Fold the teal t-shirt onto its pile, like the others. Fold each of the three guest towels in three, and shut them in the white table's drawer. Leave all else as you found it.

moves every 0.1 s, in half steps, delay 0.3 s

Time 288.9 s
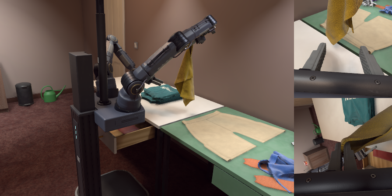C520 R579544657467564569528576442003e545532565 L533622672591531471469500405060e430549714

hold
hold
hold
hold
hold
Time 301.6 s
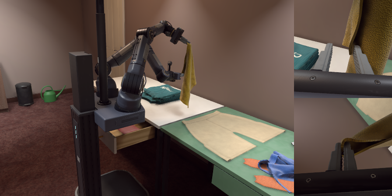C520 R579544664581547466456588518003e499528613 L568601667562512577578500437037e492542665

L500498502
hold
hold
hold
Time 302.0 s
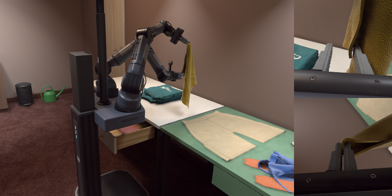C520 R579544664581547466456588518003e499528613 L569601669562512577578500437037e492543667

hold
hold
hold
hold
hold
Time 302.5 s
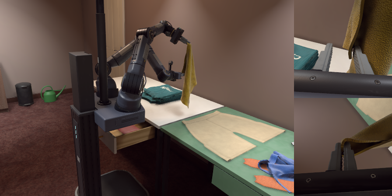C520 R579544664581547466456588518003e499528613 L569600669562512577578500437037e492543667

hold
hold
hold
hold
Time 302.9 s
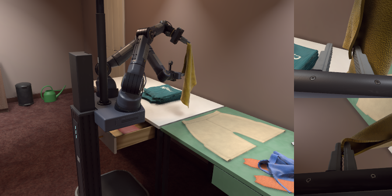C520 R579544664581547466456588518003e499528613 L569601669562512577578500437037e492543667

hold
L500500498500500500487
L502500498500500500475
L502498498
L502498498500500500463
L502498498
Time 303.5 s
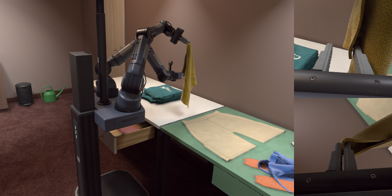C520 R579544664581547466456588518003e499528613 L569601668562512577578500437037e492543667

L502500498
hold
hold
hold
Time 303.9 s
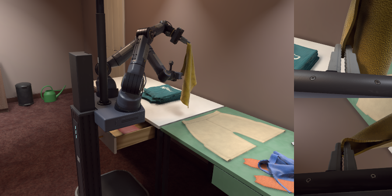C520 R579544664581547466456588518003e499528613 L570601668562512577578500437003e492543667

hold
hold
hold
hold
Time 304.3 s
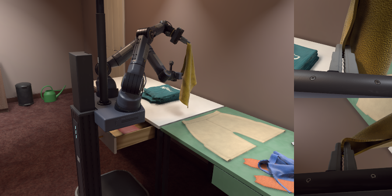C520 R579544664581547466456588518003e499528613 L570601668562512577578500437003e493543667

hold
hold
R498498496502498500500 L490496504500508500500
R498498496502494500500 L480492508500518502500
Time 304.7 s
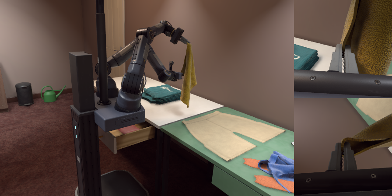C520 R579544664581547466456588518003e499528613 L570601668562512577578500437003e493543667

R496498496502490500500 L474490512500522502500
R496498494500490502500 L474492512498522502500
R500498492500490502500 L474492510498524502500
R500498494502490502500 L474490510498526502500
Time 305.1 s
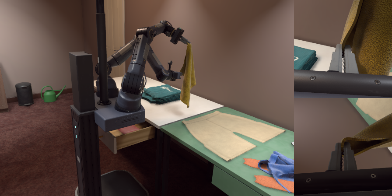C520 R579544664582547469456588517003e498525610 L567600670569513572572500431003e487539671

R498498494502488502500 L474488512498528502500
R496498492500488502500 L476488512498528502500
R498498490500488502500 L476488512498528502500
R500498492502488502500 L478486510498530504500
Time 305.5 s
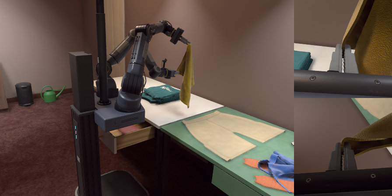C520 R579545663584549476453587514003e497521605 L562598673580515558558500419003e476532679

R498498492502486502500 L480484510500530506500
R496498492500486502500 L480484512500530508500
R496498490500486504500 L480482512498530508500
R498498488500484504500 L480478512498532510500
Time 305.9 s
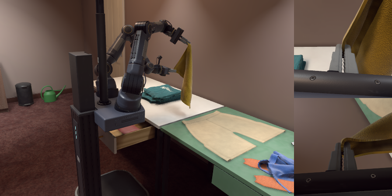C520 R579544662585550484451587510003e496517598 L557596676590518539539500408003e461526685

R498498488500484504500 L480478510500532510500
R498498488500484504500 L480476508500532510500
R498498488500484502500 L480476508498532510500e425510529
R498498488500484502500 L480478506498534510500e425530545
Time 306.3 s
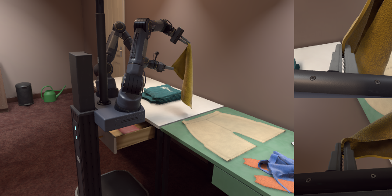C520 R578544661585552493448585504003e496514593 L554592679595523520520501402003e447522688

R498498490500484504500 L484478506498532508500e435546557
R498498488500486504500 L486482504500530510500e439576579
R498500488500486504500 L488478504504528510500
R498500488502482504500 L488472510506526508500
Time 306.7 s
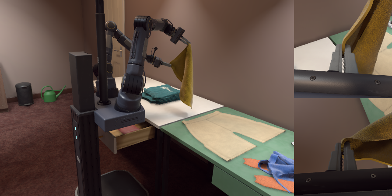C520 R578544658584554504446584497003e497510583 L549587681595532494493501400003e427526696

R500498488504480504500 L488468512512526508500
R500498486506478504500 L488466508520524508500
R500498486508476506500 L492466506526522510500
R498500484508474506500 L494468506528520509500
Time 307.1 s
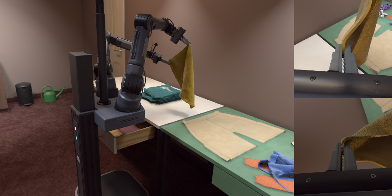C520 R578544656581556515445583491003e499508574 L546582684589539476473503404003e418549714

R500500486508474506500 L496468508528520509500
R500498488506474506500 L498468508528522509500
R500498486506476506500 L498468510528520509500
R498500486508476506500 L498466510528520509500
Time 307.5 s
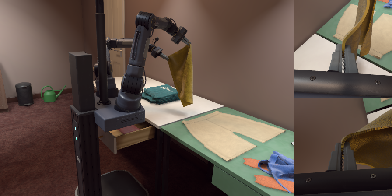C520 R578545654575558533444581485003e501506562 L545575686582550471457519411003e420553716

R498498486508476506500 L498466506528520509500
R498498488508474506500 L498466506528520509500
R498498488506476506500 L498468506528518507500
R498498490506478506500 L498472502526516508500
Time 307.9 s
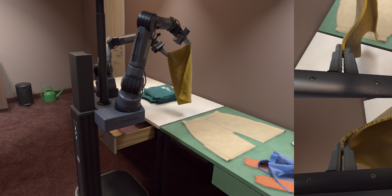C520 R578545652565558549444580479003e503507553 L544568689573562471443532425003e427550715

R496498492506478506500 L498472502528508505500e522474484
R498498490506482504500 L498472504528496503500
R498498490504486504500 L498472504528488500500
R498498492504486504500 L500472504530488499500
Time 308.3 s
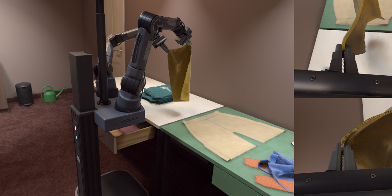C520 R578545650554558561444579474003e504508548 L544562691566570474432541439003e431546713

R498498492504486504500 L500474504528488500500
R498498492504486504500 L500474504528488498500
R496498492504488504500 L500476502526488498500
R496498492504488504500 L500476500526488500500
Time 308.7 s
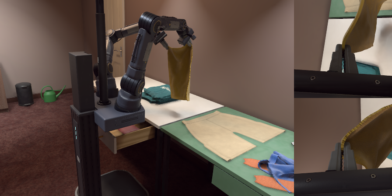C520 R578545649543557570445578470003e506508544 L545556692566575497436555446003e432535705

R498500494504488504500 L502476500524488500500
R498500494504488504500 L502476500524488498500
R498500496504490504500 L500478500524490498500
R498498496504490502500 L498480498522490500500
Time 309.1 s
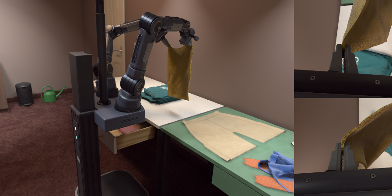C520 R577544647534556575445577468003e507509543 L545551693566573517441565453003e432527698

R496498496502490502500 L500480496522490500500
R496498494502490502500 L502480496520490500500
R498498496502492502500 L500486498514494500500
hold
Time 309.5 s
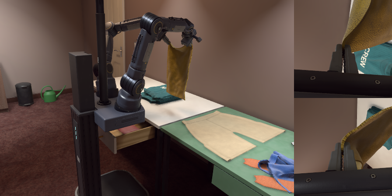C520 R577545647527554580446577466003e508509543 L546547693565568535445573460003e434523692

hold
hold
L498498498502500500500
hold
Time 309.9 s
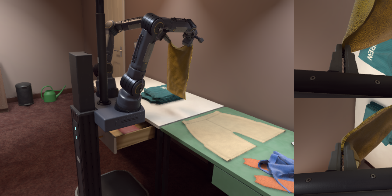C520 R577544646523554581447577464003e509509543 L546544692563565543446576464003e435522690

L498498498
hold
hold
hold
